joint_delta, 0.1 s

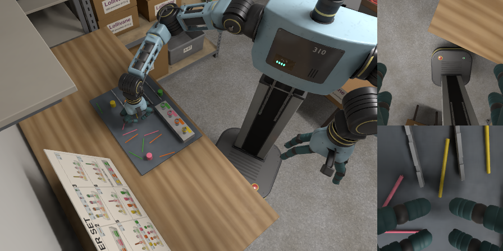R joints -12 67 -2 96 -114 78 40, 373 -486 26, 0 -1 -100, -84 55 0, 15, tips 19 -16 109, 19 16 109, -19 16 109, -19 -16 109. L joints 102 37 -76 102 -76 109 -22, 434 126 370, 0 0 -100, 0 -100 0, 112, tips 19 66 131, 19 -66 131, -19 -66 131, -19 66 131. Torso joints 783. Base. Camera 830 -38 965, -48 -22 -85, -48 88 4

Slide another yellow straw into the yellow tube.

R498497499498499495496501t500500500i500500500m500500500r500499500 B500500500
